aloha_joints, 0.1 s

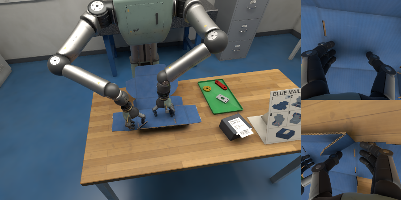R joints 64 42 -93 104 -59 -16 -123, 447 -122 41, 2 26 -96, -7 -96 -26, 44, tips 0 -31 145, 23 31 146, 0 30 147, -23 30 147. L joints 85 10 -127 104 -54 -13 -91, 387 50 20, 1 1 -100, -4 -100 -1, 79, tips 0 50 145, 23 -48 146, 0 -47 147, -23 -48 147. Torso joints 831. Base. Camera 1057 -104 869, -69 8 -72, 16 99 -4
[1.489, 0.174, -2.221, 1.814, -0.951, -0.235, -1.590, 0.63, 0.000, 0.050, 0.145, 0.023, -0.048, 0.146, 0.000, -0.047, 0.147, -0.023, -0.048, 0.147, 1.114, 0.740, -1.628, 1.810, -1.035, -0.280, -2.138, 0.35, 0.000, -0.031, 0.145, 0.023, 0.031, 0.146, 0.000, 0.030, 0.147, -0.023, 0.030, 0.147, 0.831, 0.000, 0.000, 0.000]

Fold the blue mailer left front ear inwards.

[1.466, 0.138, -2.235, 1.775, -0.964, -0.240, -1.579, 0.70, 0.000, 0.057, 0.145, 0.023, -0.049, 0.146, 0.000, -0.048, 0.146, -0.023, -0.045, 0.148, 1.130, 0.697, -1.619, 1.743, -1.045, -0.252, -2.151, 0.36, 0.000, -0.033, 0.145, 0.023, 0.030, 0.146, 0.000, 0.030, 0.147, -0.023, 0.030, 0.147, 0.829, 0.000, 0.000, 0.000]
